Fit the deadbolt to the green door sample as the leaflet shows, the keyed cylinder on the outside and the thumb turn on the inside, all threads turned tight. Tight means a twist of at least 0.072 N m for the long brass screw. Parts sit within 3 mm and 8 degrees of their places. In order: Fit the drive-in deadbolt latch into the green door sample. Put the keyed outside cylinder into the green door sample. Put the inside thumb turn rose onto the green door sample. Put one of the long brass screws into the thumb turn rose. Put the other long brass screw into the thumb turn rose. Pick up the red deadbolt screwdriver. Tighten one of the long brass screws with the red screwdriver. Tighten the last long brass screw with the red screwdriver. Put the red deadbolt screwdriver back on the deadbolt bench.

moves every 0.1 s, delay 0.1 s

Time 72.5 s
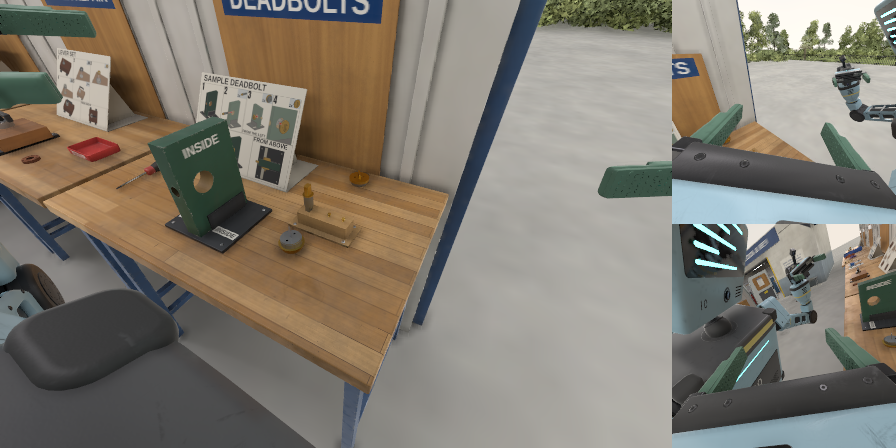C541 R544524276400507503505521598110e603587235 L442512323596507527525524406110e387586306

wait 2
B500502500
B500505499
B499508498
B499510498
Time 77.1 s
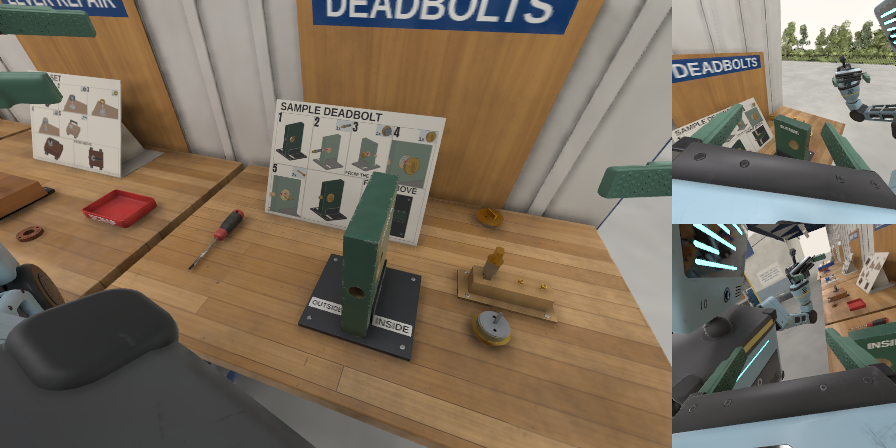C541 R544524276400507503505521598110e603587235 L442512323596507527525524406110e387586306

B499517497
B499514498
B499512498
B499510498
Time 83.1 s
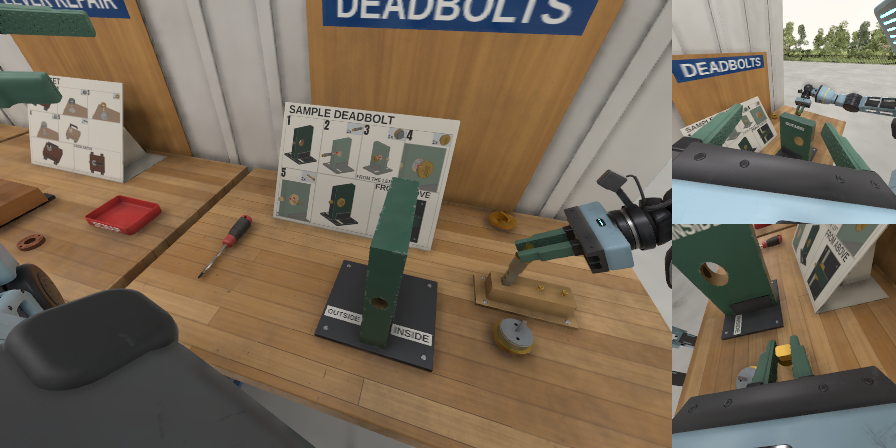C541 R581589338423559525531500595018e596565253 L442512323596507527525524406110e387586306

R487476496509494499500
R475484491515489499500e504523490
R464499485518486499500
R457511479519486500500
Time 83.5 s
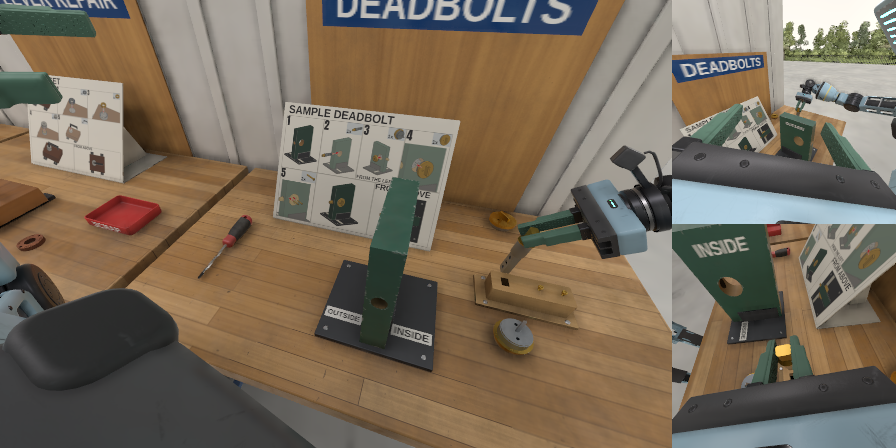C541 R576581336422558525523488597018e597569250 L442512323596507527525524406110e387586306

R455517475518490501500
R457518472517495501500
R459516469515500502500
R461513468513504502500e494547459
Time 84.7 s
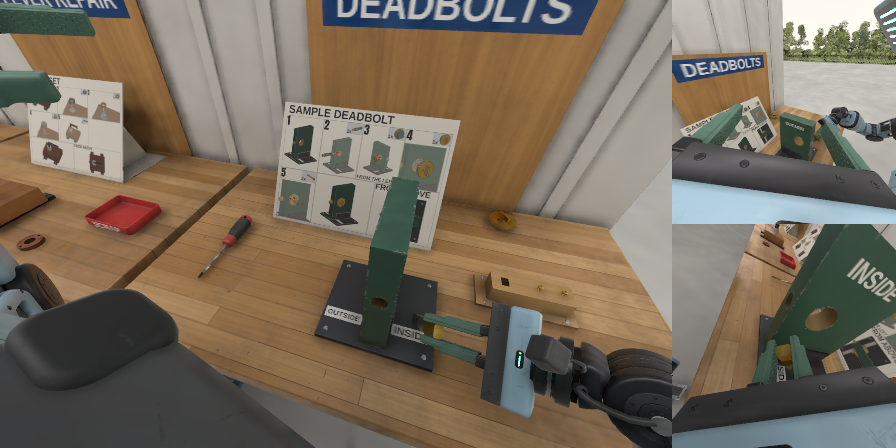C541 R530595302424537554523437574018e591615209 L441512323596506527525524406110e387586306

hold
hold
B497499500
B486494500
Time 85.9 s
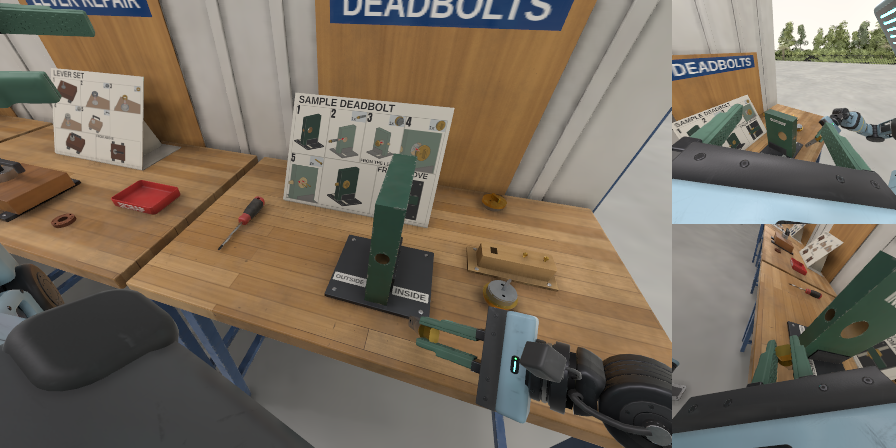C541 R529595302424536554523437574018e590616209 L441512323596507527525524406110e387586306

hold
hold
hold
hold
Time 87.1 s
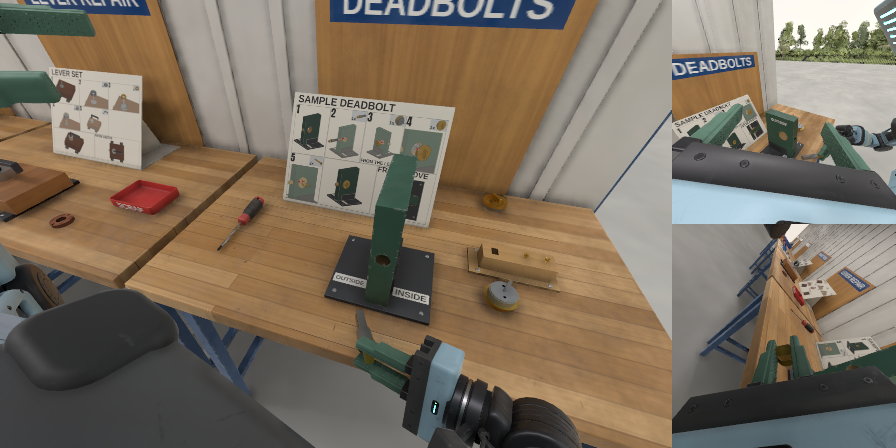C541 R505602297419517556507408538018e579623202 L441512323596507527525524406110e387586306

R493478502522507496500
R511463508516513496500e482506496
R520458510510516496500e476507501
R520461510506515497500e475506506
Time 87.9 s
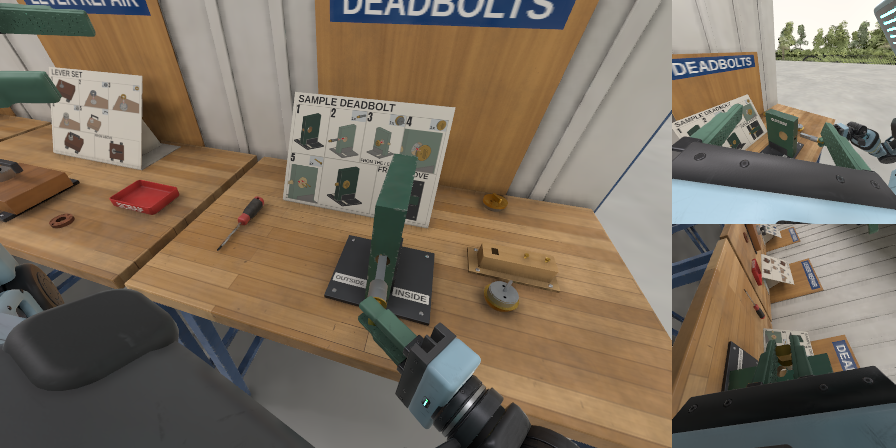C541 R508579301440501580500400501018e562629201 L441512323596507527525524406110e387586306

R500499500
hold
hold
R499505501501501500500
R498512503501503500500
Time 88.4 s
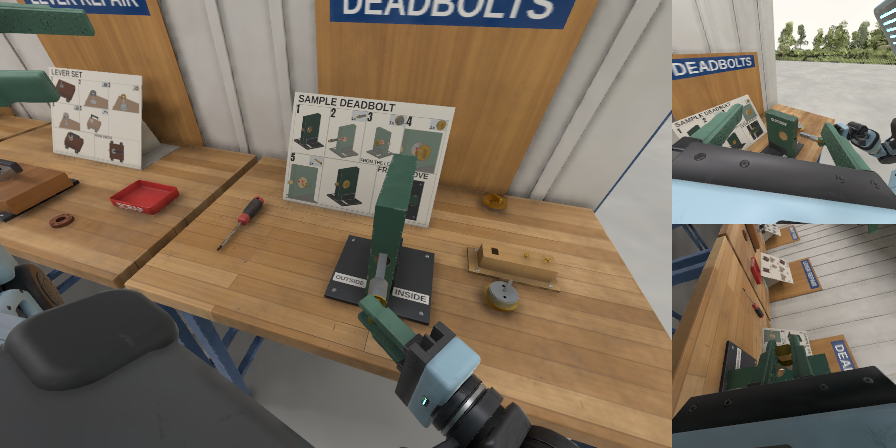C541 R508580302441500581500400500018e561629201 L441512323596507527525524406110e387586306

R497518505501504501500
R497520506501504501500
R499515510501503500500
R503508514
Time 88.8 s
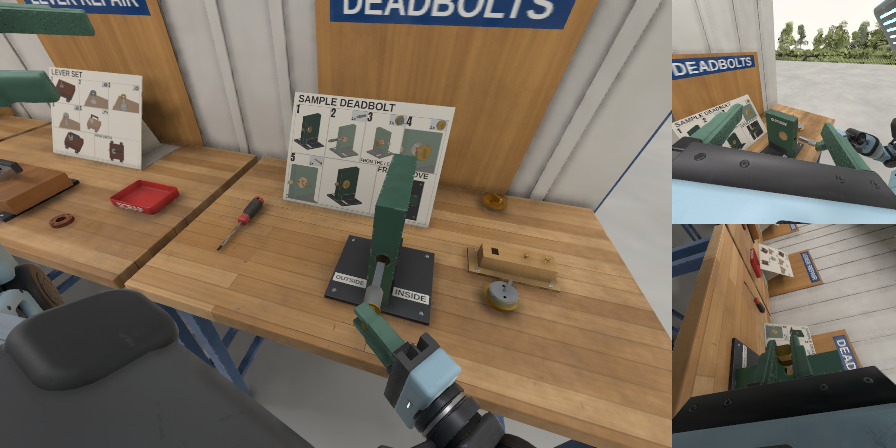C541 R507587305445499584500400498018e558630197 L441512323596507527525524406110e387586306

R505503516500501500500
R505501517
R505499518
R506499519
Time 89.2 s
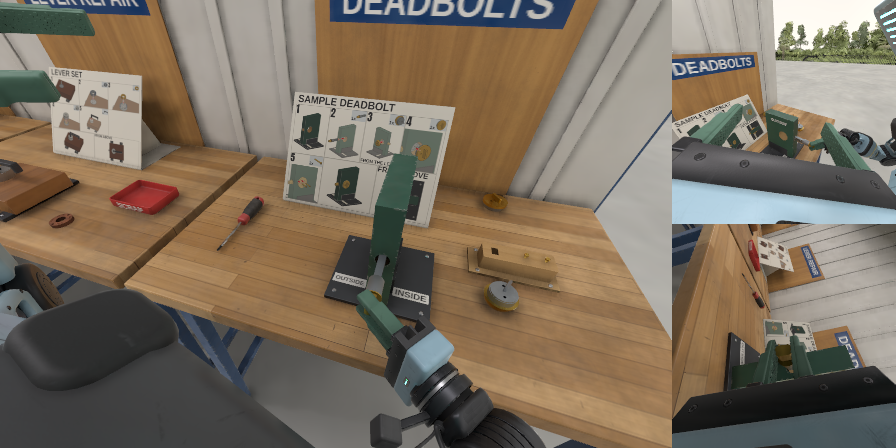C541 R509588311446499584500400499018e559629201 L441512323596507527525524406110e387586306

R506500517
R505500513
R503499507
hold
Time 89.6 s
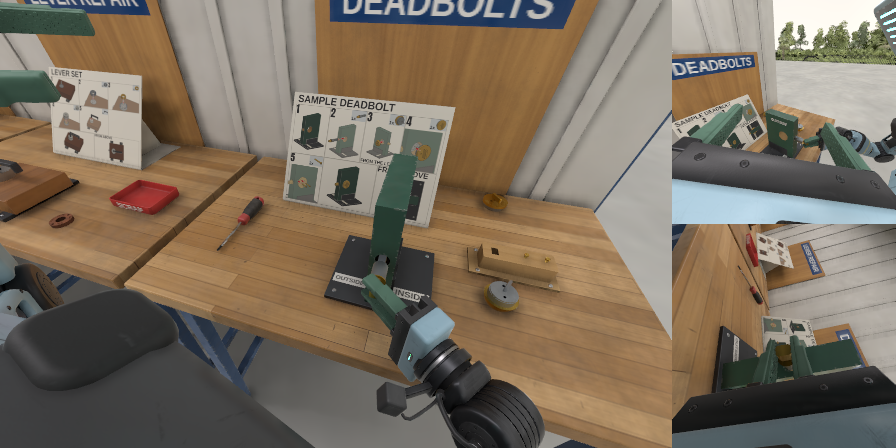C541 R511588318446499584500400499018e562627208 L441512323596507527525524406110e386586306

R500500500
hold
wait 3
R500500503
R501500505
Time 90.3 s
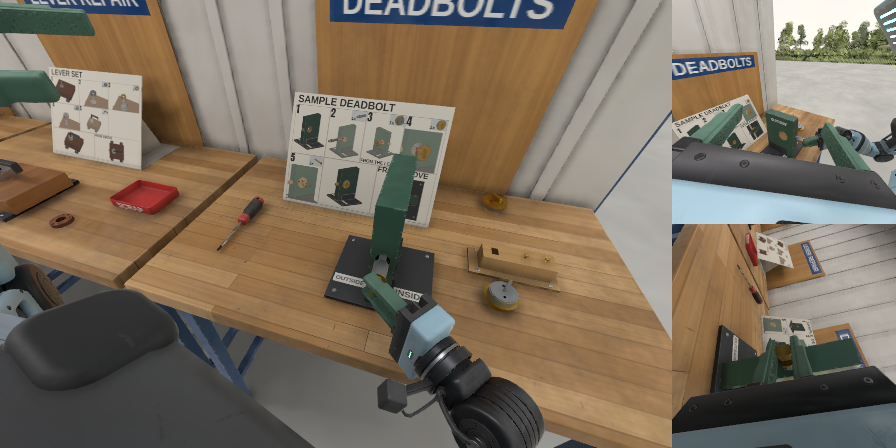C541 R511588318446499584500400499018e562627208 L441512323596507527525524406110e387586306

R501499504
hold
hold
R500500500
hold
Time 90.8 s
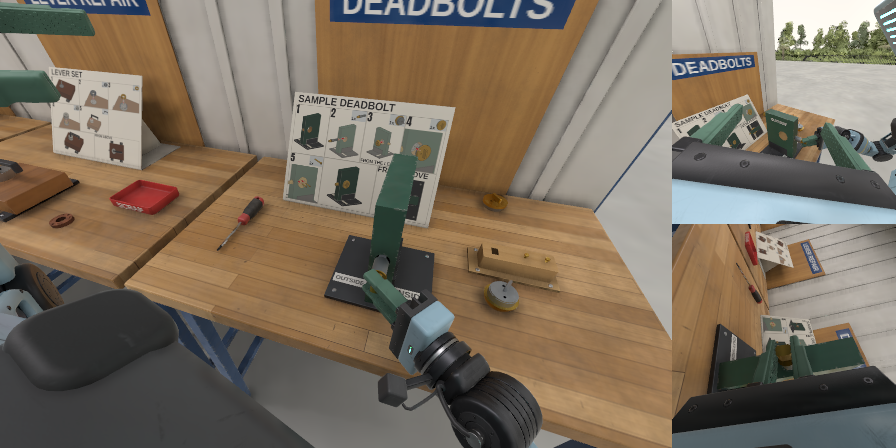C541 R512588320446499584500400499018e562627209 L441512323596507527525524406110e387586306

R501500502
R501500504
R502500505
R501499505
R501500506
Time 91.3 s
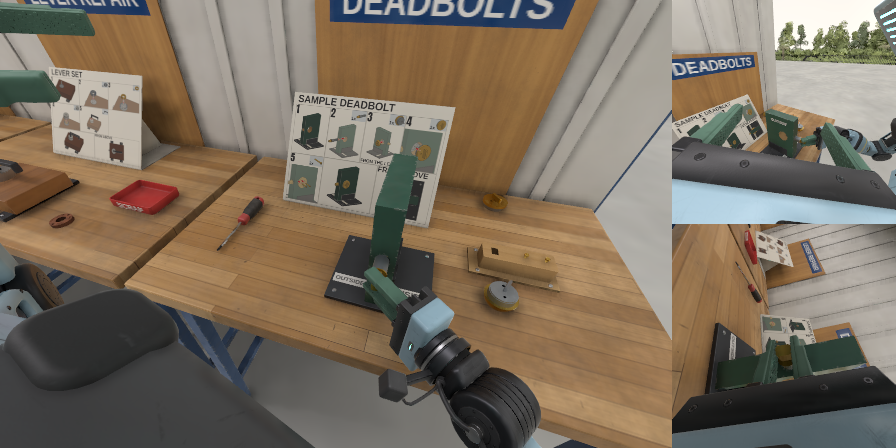C541 R512588321446499584500400499018e563626211 L441512323596507527525524406110e386586306

R501500505
R501500505
R501500505
R501500505
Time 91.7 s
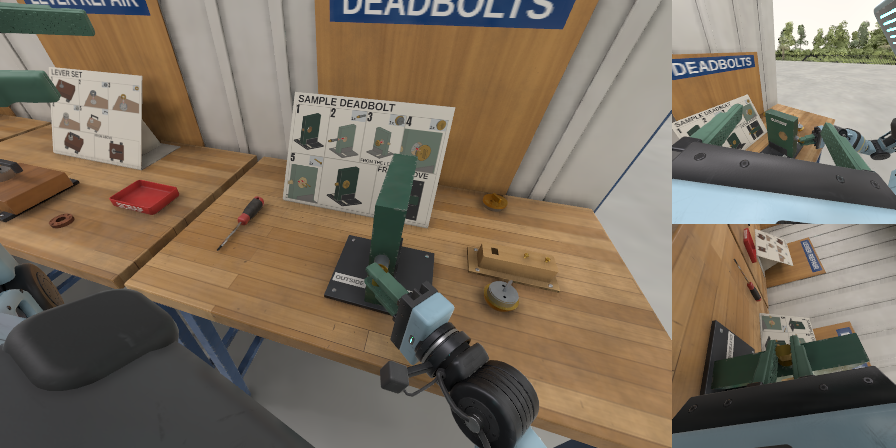C541 R513588323446499584500400499018e563626212 L441512323596507527525524406110e386586306

R501499505
R501499505
R501500506
R501500506
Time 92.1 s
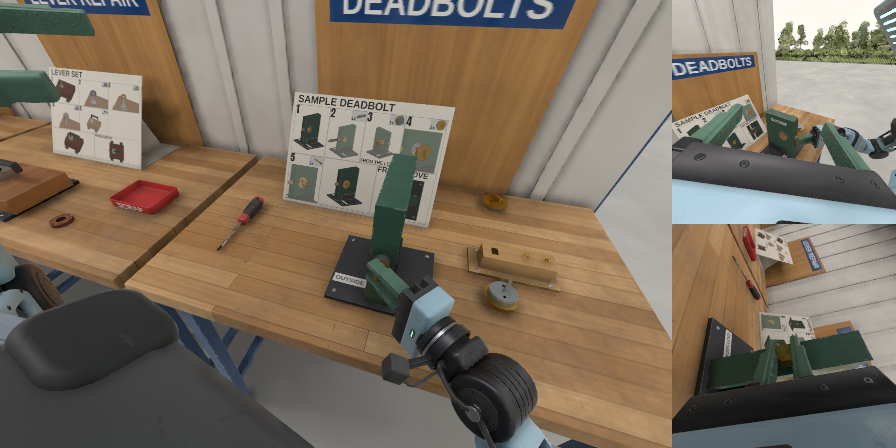C541 R514588325446499584500400499018e564625214 L441512323596507527525524406110e386586306

R501500505
R501500505
R501500505
R501500505
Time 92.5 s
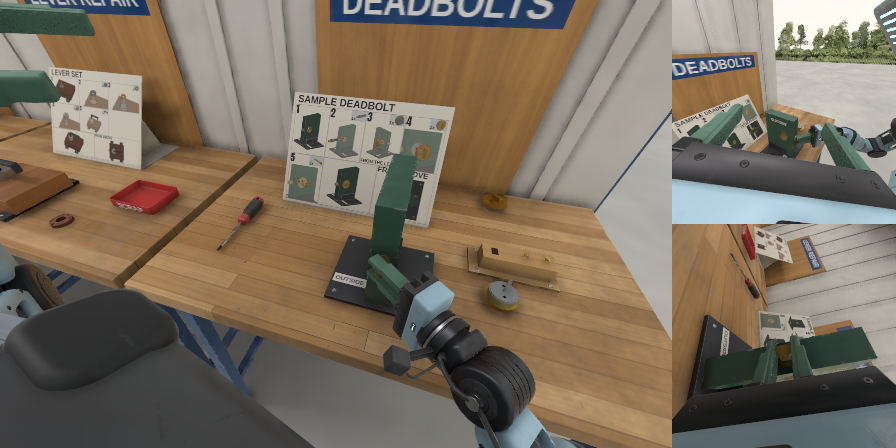C541 R514588328446499584500400499018e565624216 L441512323596507527525524406110e386586306

R501500505
R501500508
R502499509
R500500501
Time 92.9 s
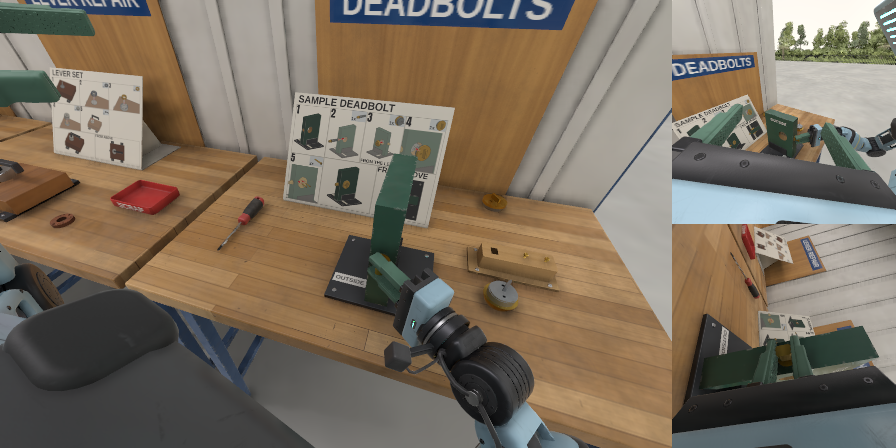C540 R515588329446499584500400499018e566624217 L441512323596506527525524406110e387586307

hold
hold
R500500502
hold
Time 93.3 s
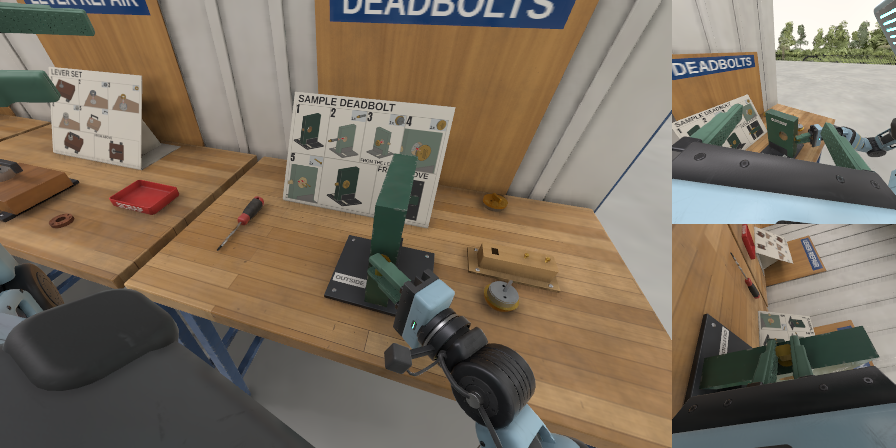C541 R515588328446499584500400499018e566624216 L441512323596507527525524406110e386586306

hold
R500500501
hold
hold
hold
R500500500
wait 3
R500500500500500500518
hold
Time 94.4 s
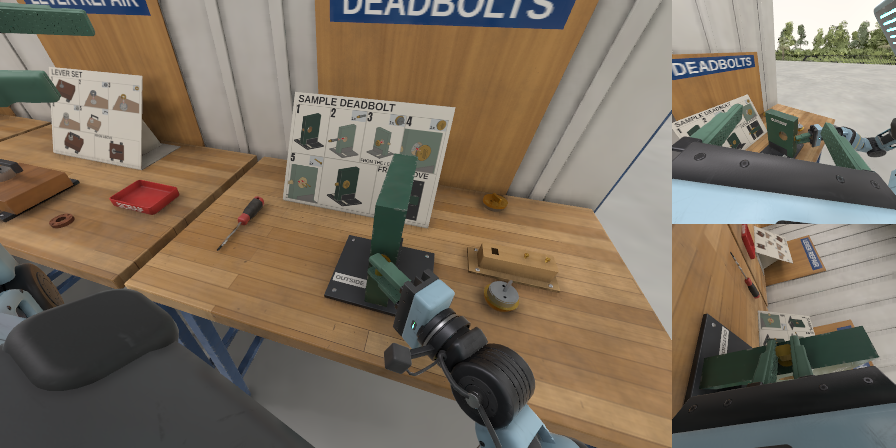C541 R515588328446499584500400499018e566624216 L441512323596507527525524406110e387586306

hold
hold
hold
hold
R504500495
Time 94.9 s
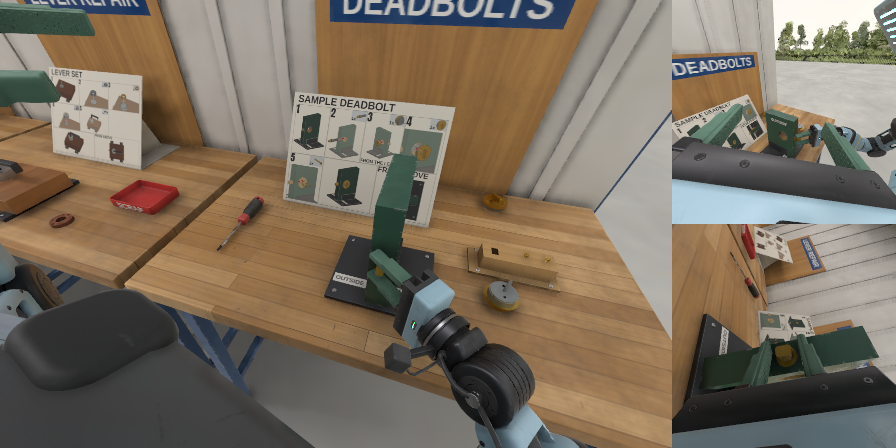C541 R515588328446499584500400499036e566624216 L441512323596507527525524406110e387586306

R508500489
R512500483
R514500480499500501500
R520501478493500503500
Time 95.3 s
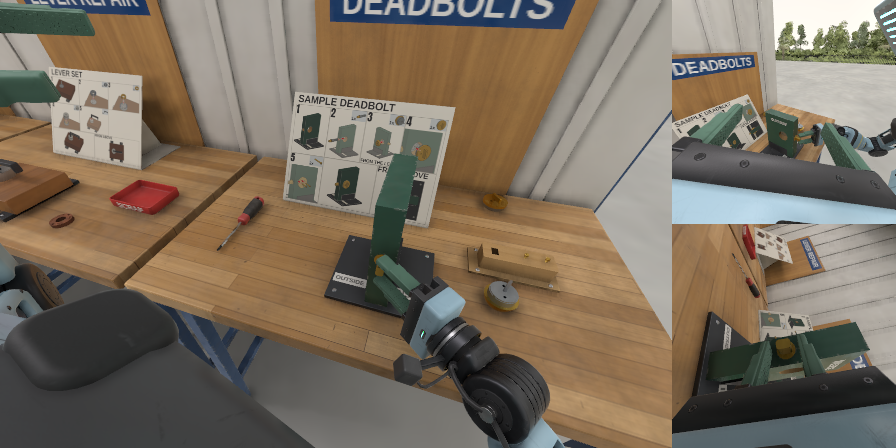C541 R518588322446499584500400499036e570625210 L441512323596507527525524406110e387586306

R527502478486499505536
R539504483479500507500
R551505489474501509500
R557505496471503509500
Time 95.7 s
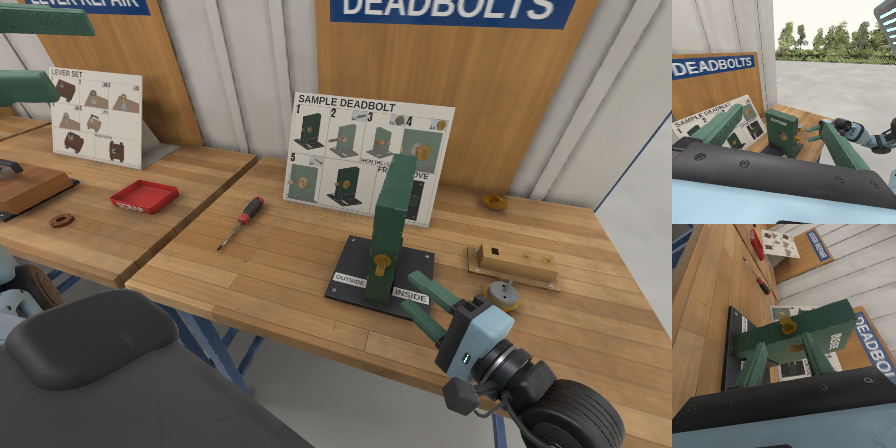C541 R530589315446511583507402518056e576624205 L441512323596506527525524406110e387586306

R558505501471505509500
R557505506471507508500
R553505509471509507500e525476522
R549504511472511507500e520475526
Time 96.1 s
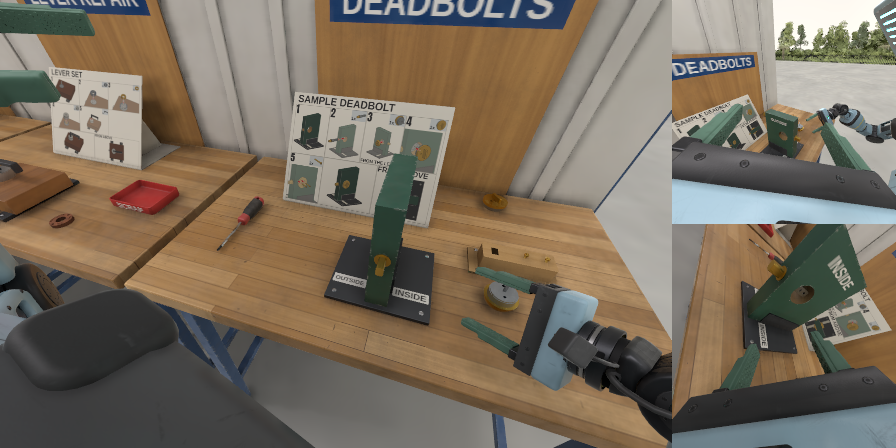C541 R554592314448539576523420556072e591615210 L441512323596507527525524406110e387586306

R544505513472512507500e518472528
R539506515472513505500e515470531
R534507516472514504500e510469533
R528508517473515503500e505470534
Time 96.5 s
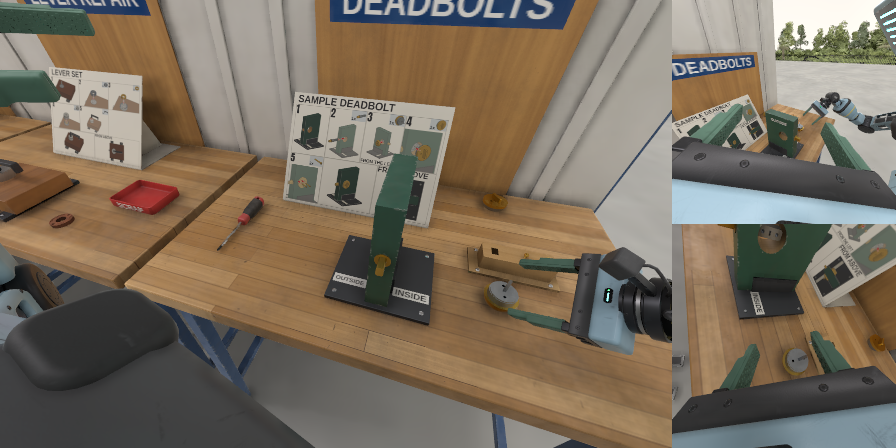C541 R576594321455566560544458579072e600600225 L441512323596507527525524406110e386586306

R523510517474515502500e500471533
R516514516476516500500
R510517514479515499500
R504518510484512499500
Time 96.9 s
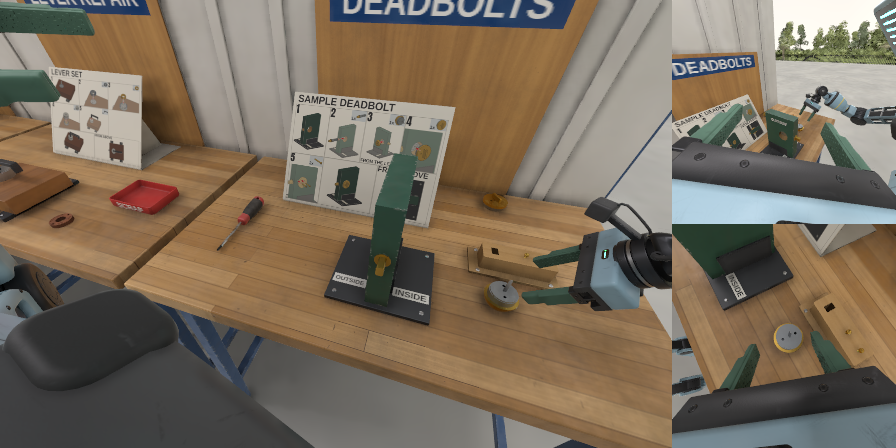C541 R584599327464583543561486578072e600590236 L441512323596507527525524406110e386586306

R500515507489509499500
R499509504495505499500
hold
hold
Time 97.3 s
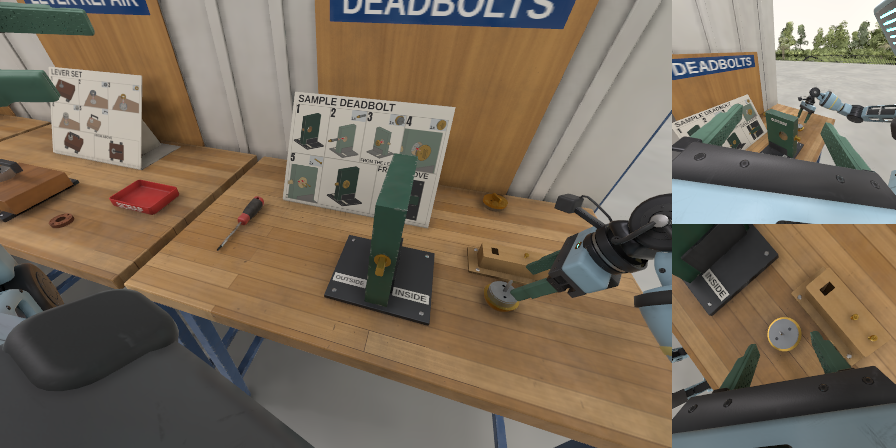C541 R585605331469590532572499570072e597586242 L441512323596507527525524406110e387586306

hold
hold
R498506501
R496512502
R495518502499501500500
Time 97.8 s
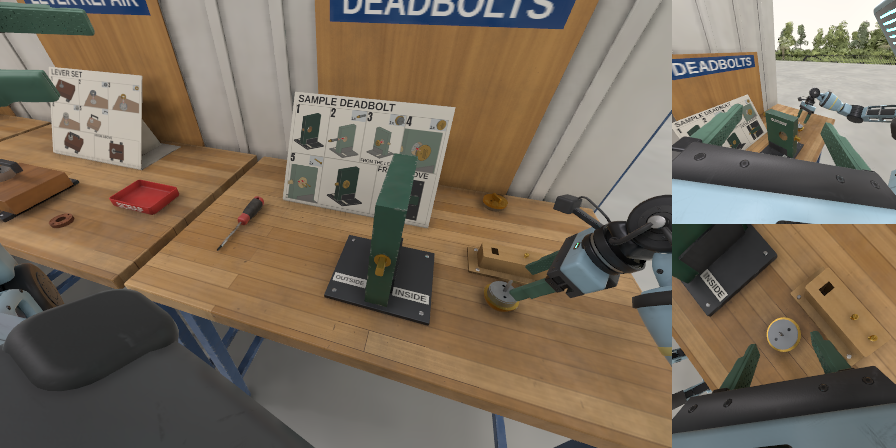C541 R585607331470589533572499570072e596587242 L441512323596507527525524406110e386586306

R494520503
R494518504500501499500
R495516504
R497512503500501500500
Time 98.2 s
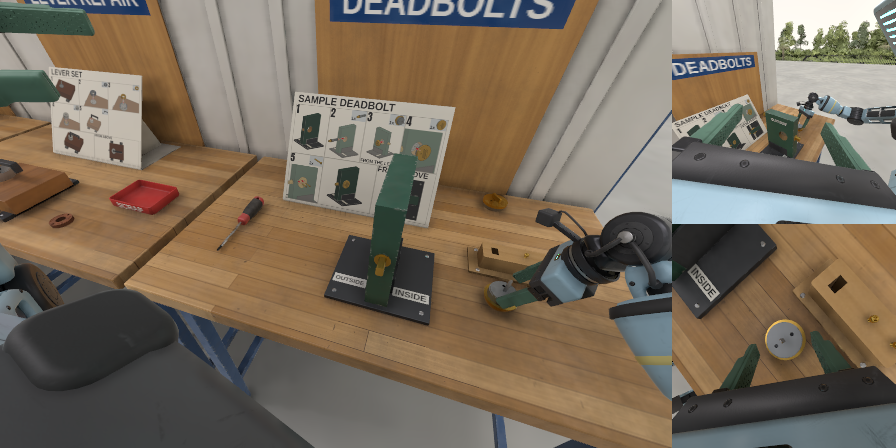C541 R582614332471590533573499569072e594590241 L441512323596507527525524406110e386586306

R498509503
hold
R499501500
R500500500500500500460
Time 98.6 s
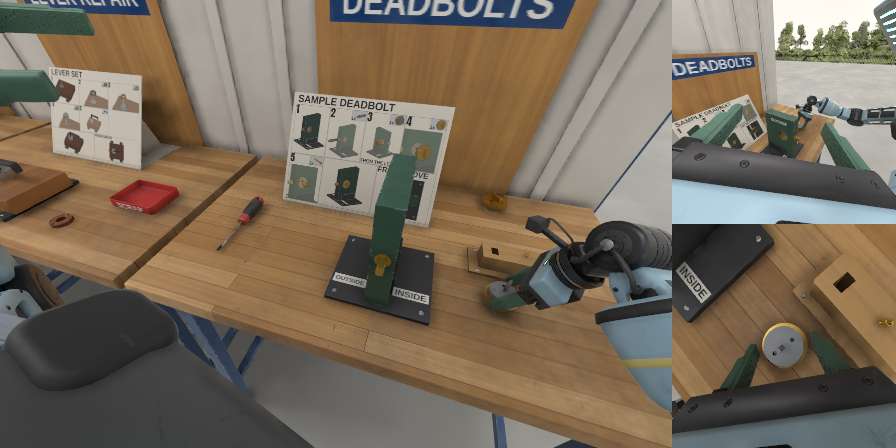C541 R582618333471590533573499568072e593591242 L441512323596507527525524406110e386586306

R500500500500500500460
R500499500500500500460
R500500500500500500460
R500500500500500500490
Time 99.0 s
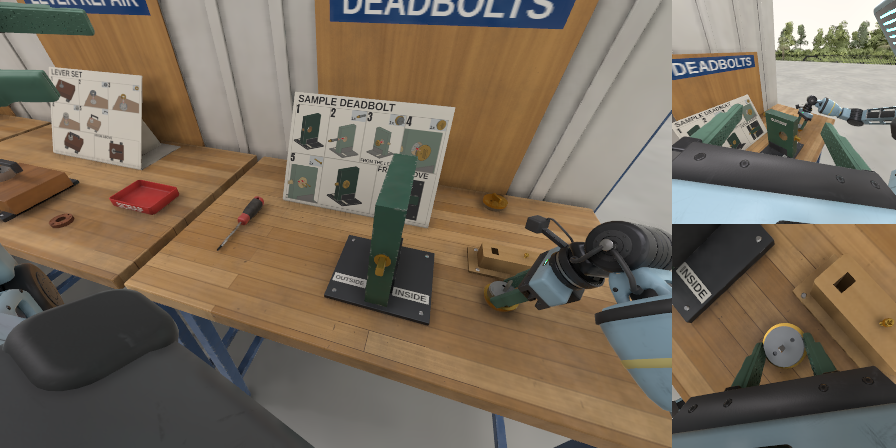C541 R582617333471590533573499568052e593591242 L441512323596507527525524406110e386586306

R500500500500500500490
R500500500500500500490
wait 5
R500493500
R500485500e499496503
R500478500
R499475500 L501501500
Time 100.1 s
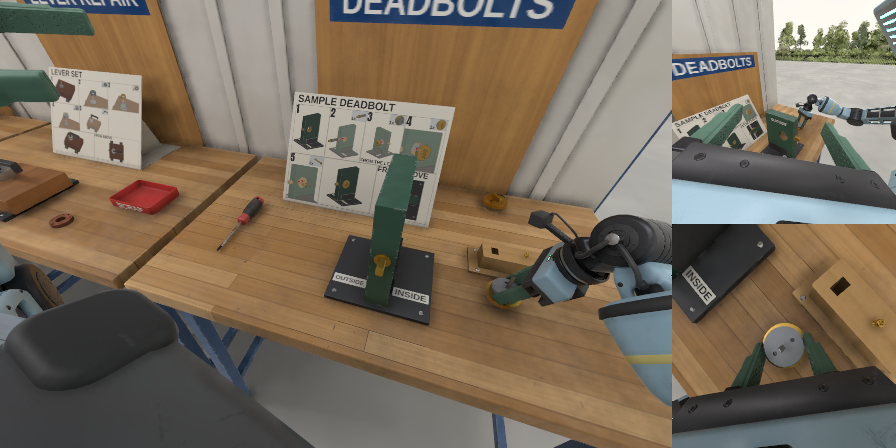C541 R581612333471590533573499568052e593589243 L441512323596507527525524406110e387586306

R499474500502497501500 L508502502499502499500
R496472500504493503500 L517504505498505498476
R490468500508489504500 L527505511496510497500
R482463499512484505500 L534506518495515496500
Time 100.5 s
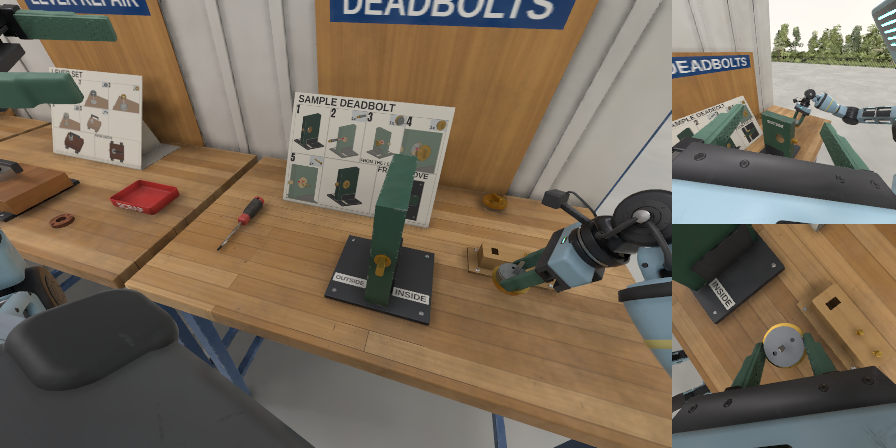C541 R580602333466588534568498573052e595586244 L447513324597505522520522404100e388587306

R473457498516481506500e498500502 L538505523493518496500
R466455497518480507500 L538505526492520496500
R462454496520480507500 L537505526492521496500
R462454495521480506500 L537507524491520496500e526495523
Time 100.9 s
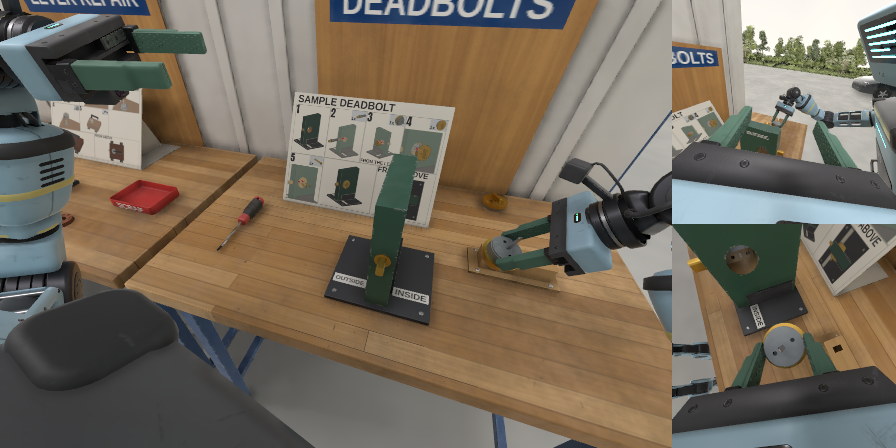C541 R566581332446573543543480588052e594586245 L465516336599500489489510401086e394586313

R461454495523481506500 L539510520491520496500e535500523
R461455494524481505500 L540513516491520495500e541504521
R462455494524482505500 L541515511491520495500e544509517
R462456493524483505500 L543518507490519495500e548512513
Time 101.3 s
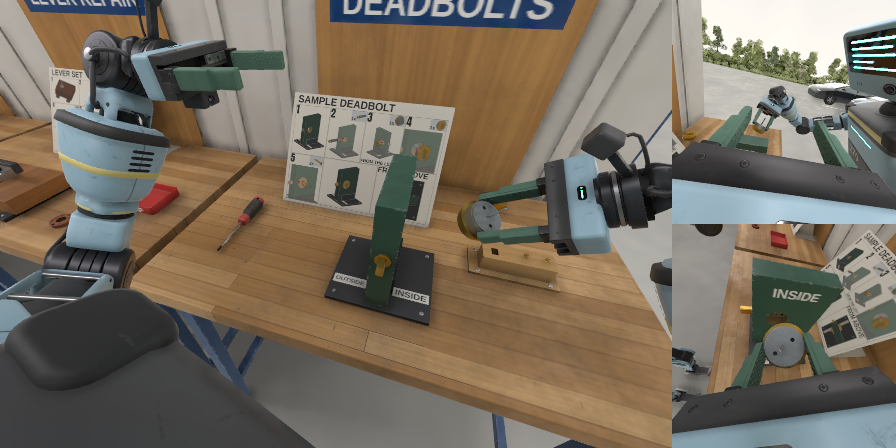C541 R551564330431555547522454586052e591587246 L481520342593492463463499407086e406586320

R464455493525485506500 L544520501491518494500
R465454492526486506500 L545521496492518493500
R467457493524489505500e480500511 L542519492493517494500
R468457493523490505500e478498513 L538515488494516495500
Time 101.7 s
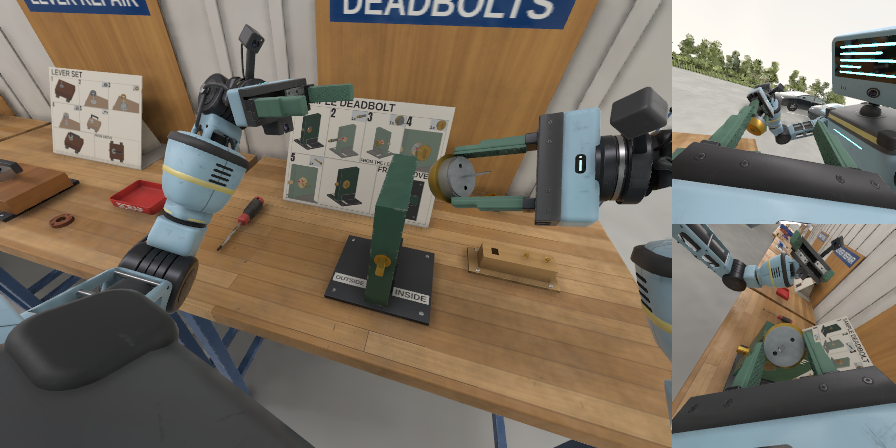C541 R533542326416529546508423563052e582587252 L502530341575476438435492424086e433593323

R472463494519493504500 L529509486496513496500
R477469495514495503500 L521504486497510498500
R483477496510497503500 L514500489498507499500
R488484497506498502500 L508499492499505500500
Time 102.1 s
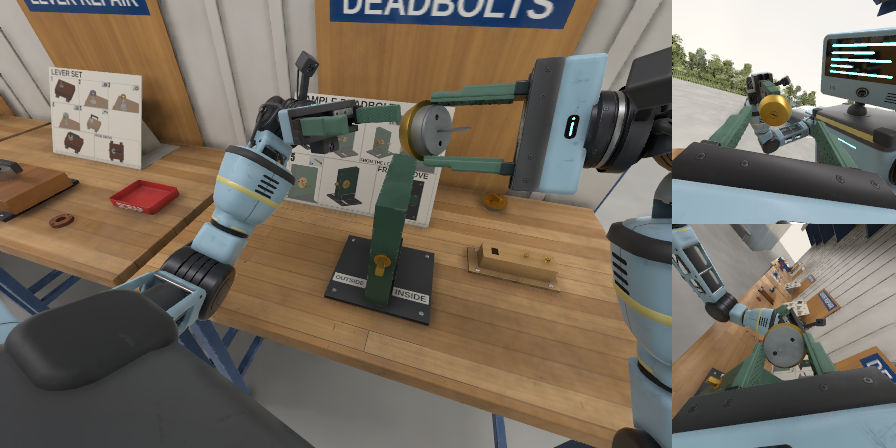C541 R523530324411516543507412546052e577585256 L512532336564471428424492436086e442595323

R494491499503499501500 L504499496
hold
L500500500
hold
hold
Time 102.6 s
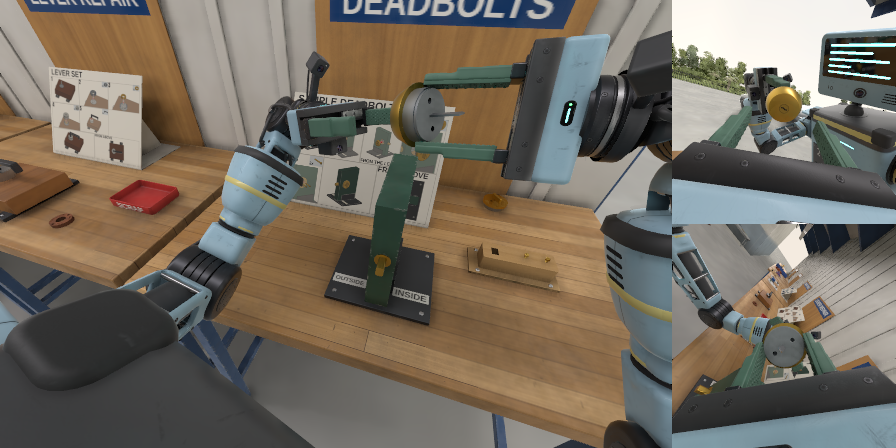C541 R521527324411513543507410543052e575584257 L513532335561470427422491438086e445594323

L503498495500500499500
L508496491
L512494487
L512493486500499500500
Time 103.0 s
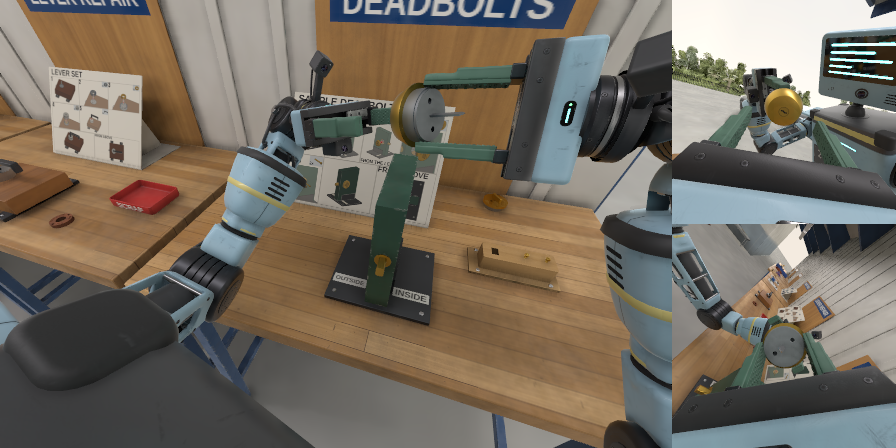C541 R521527324411513543507410543052e575584257 L516531332561470427422492438086e446595322

L511494487
L509495488
L508496491
L506497494
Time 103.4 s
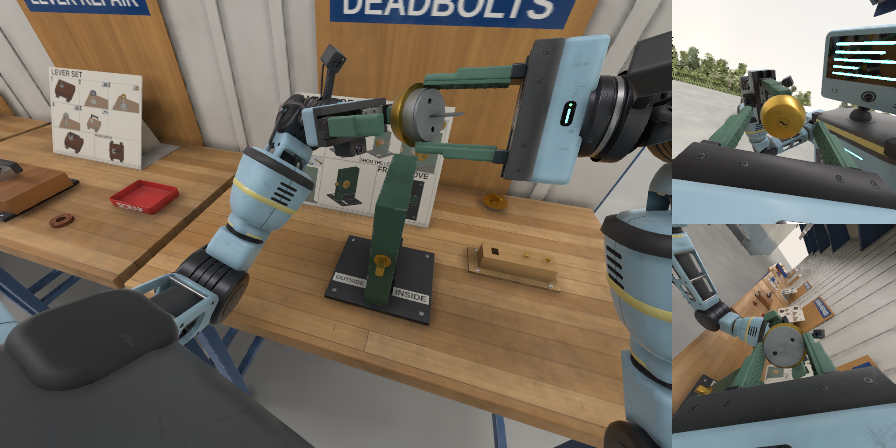C541 R521527324411513543507410543052e575584257 L521528326562470427422492438086e449596321

L503498496
hold
hold
L500500500500500500460
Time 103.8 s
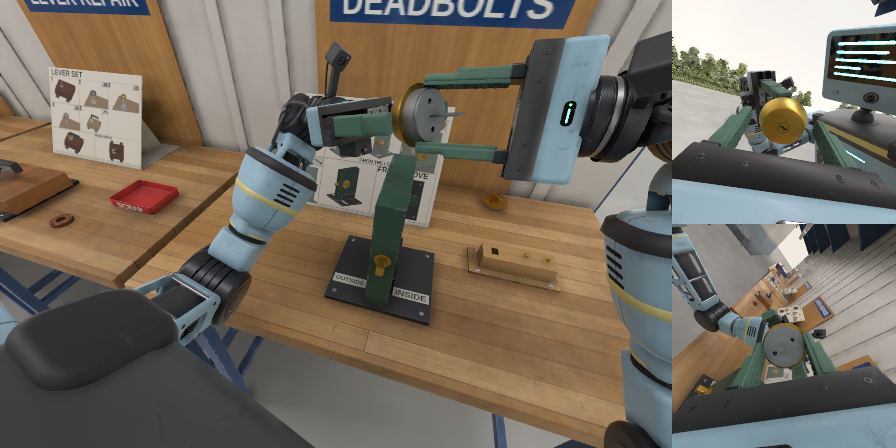C541 R521527324411513543507410543052e575584257 L521528325562470427422492438086e449596321

L500500500500500500460
L500500500500500500460
L499500500500500500460
L499500500500500500490
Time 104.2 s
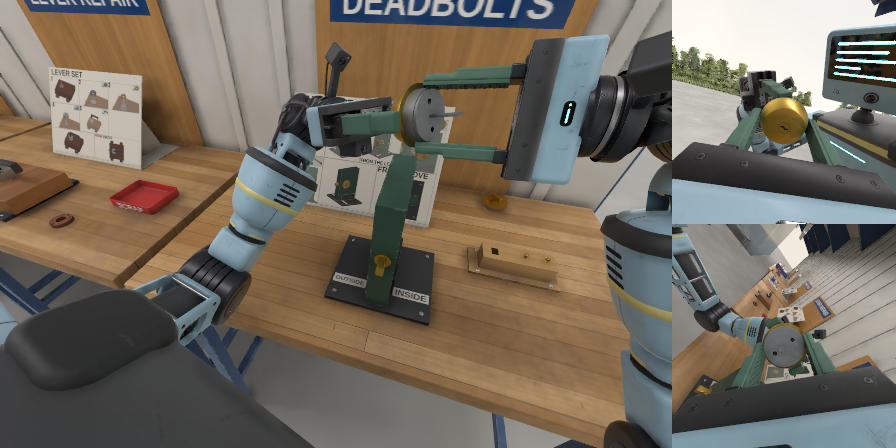C541 R521527324411513543507410543052e575584257 L521528325562470427422492438062e449596321

L499500500500500500490
L500500500500500500490
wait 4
R500500500500500500520
hold
hold
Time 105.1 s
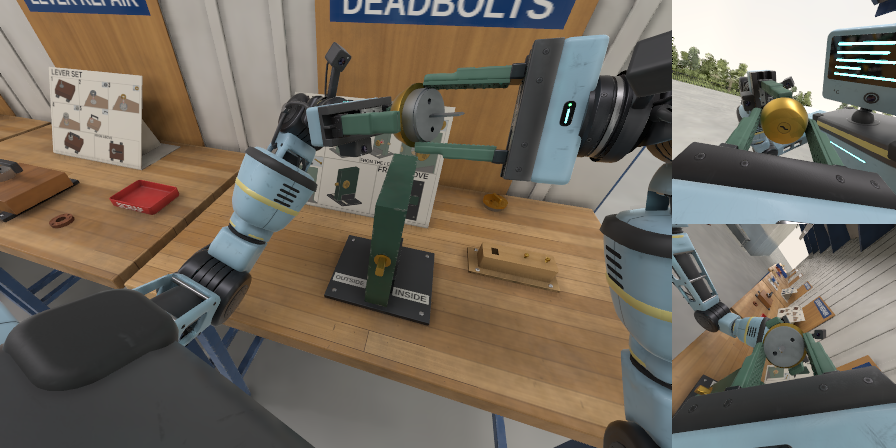C541 R521527324411513543507410543059e575584257 L521528325562470427422492437062e449596321

hold
hold
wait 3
R507499496
R514498493
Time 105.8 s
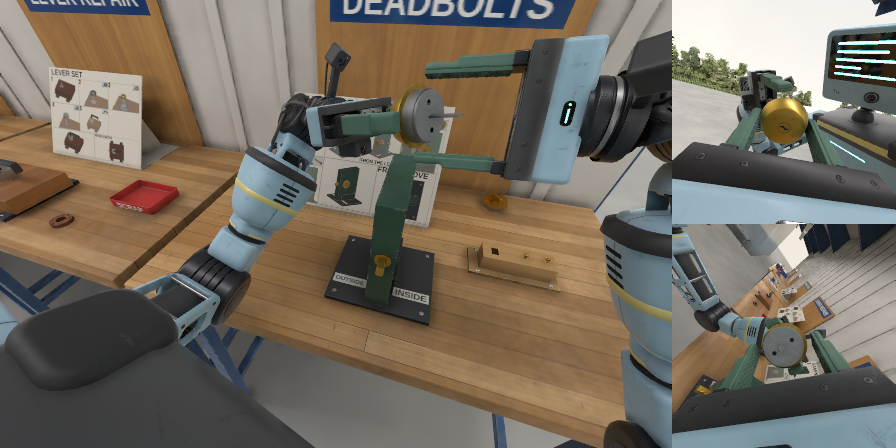C541 R521527324411513543507410543072e575584257 L521528325562470427422492437062e449596321

R520497490
R522496489
R526497489500501499500e512500494
R529500489500501497500
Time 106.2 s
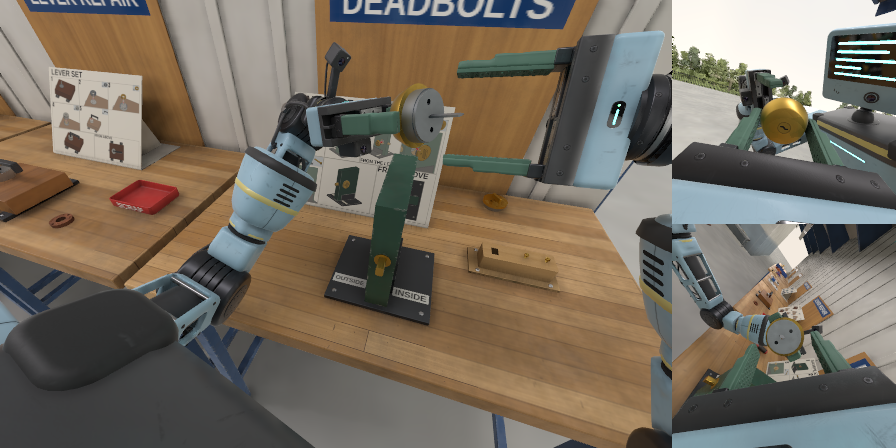C541 R530525319411513543507410543072e581584254 L521528325562470427422492437062e449596321

R536513492498503493500
R543526498496504488470
R546538503496505484500
R545544507496504483500e522500484
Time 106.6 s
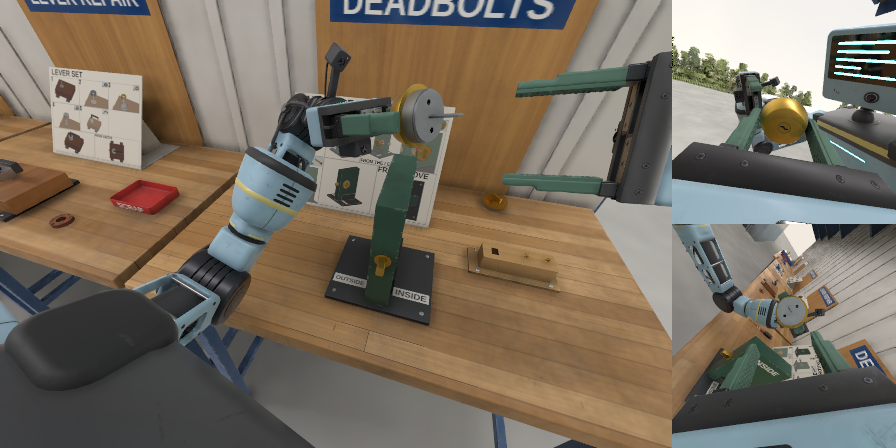C541 R547533317416526547498411546062e592583248 L521528325562470427422492437062e449596321

R546546508497504482500e519501484
R547542507499504482500
R544536505500503484500
R540531503500502487500
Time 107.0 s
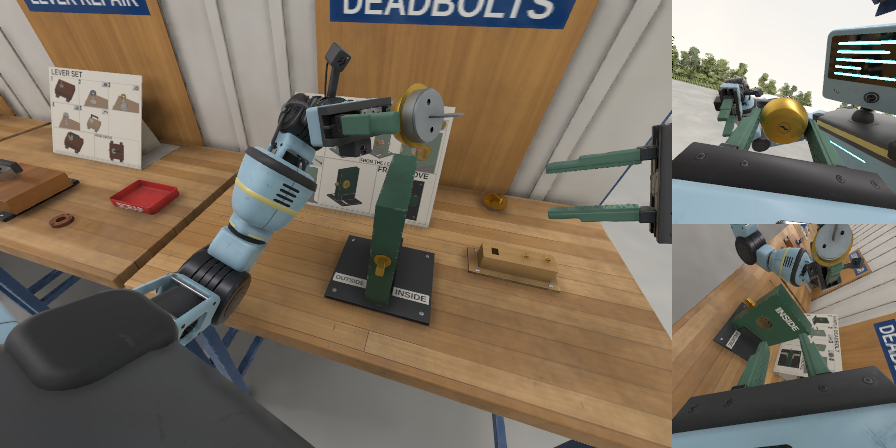C541 R565550320427546550480415549042e598583242 L521528325562470427422492437062e449596321

R530522501500502491500
R519514501499501495500
R509507501
R503502500500501499500
